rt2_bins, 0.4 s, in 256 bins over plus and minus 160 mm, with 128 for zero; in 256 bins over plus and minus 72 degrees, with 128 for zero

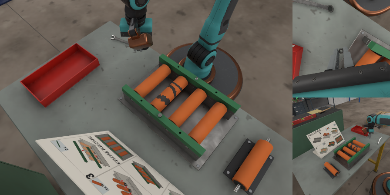R 517 19 111, 0 1 -100, -80 60 1, 13. Camera 784 497 650, -27 -43 -86, -83 55 -2

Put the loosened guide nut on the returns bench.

0 130 123 72 128 128 78 254
